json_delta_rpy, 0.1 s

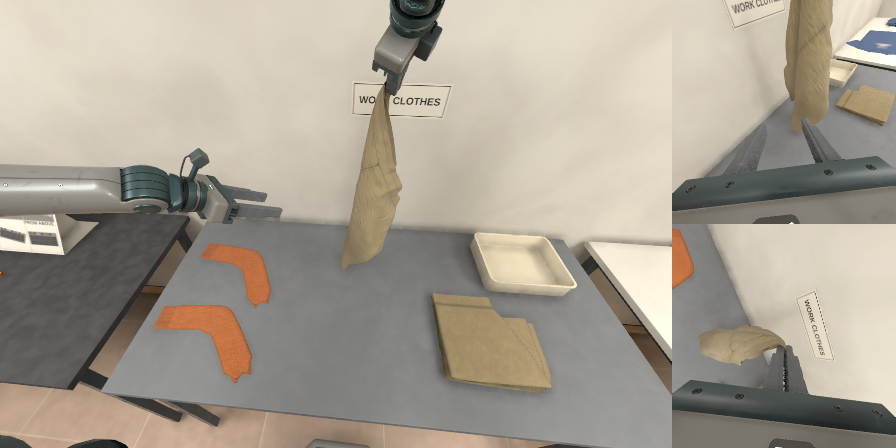R 727 -50 1479, 67 0 -74, 66 -47 59, 3. L 620 227 1228, 58 -58 -57, -71 -71 0, 64. Base. Head 6 45. Camera 138 10 1659, 70 7 -71, 10 -100 0

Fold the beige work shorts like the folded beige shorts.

{"right": {"grip": 0.04}}
